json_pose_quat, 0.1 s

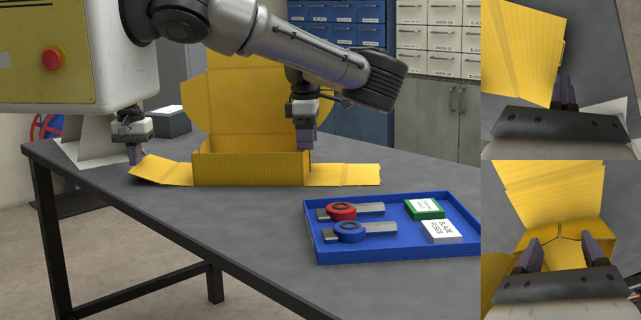R 513 -291 88, 0 0 -100, -99 -15 0, 66. L 443 141 44, 0 1 -100, -17 99 1, 0. Base. Camera -908 -695 484, 89 36 -28, 36 -93 -7
{"right": {"position": [0.513, -0.291, 0.088], "rotation": [0.002, -0.760, 0.650, -0.001], "gripper": 0.066}, "left": {"position": [0.443, 0.141, 0.044], "rotation": [0.002, 0.083, -0.997, -0.003], "gripper": 0.000}, "base": [0.000, 0.000, 0.000]}

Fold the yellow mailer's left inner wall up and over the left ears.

{"right": {"position": [0.508, -0.292, 0.081], "rotation": [0.001, -0.760, 0.650, 0.000]}, "left": {"position": [0.445, 0.116, 0.075], "rotation": [0.002, 0.082, -0.997, 0.001], "gripper": 0.001}}
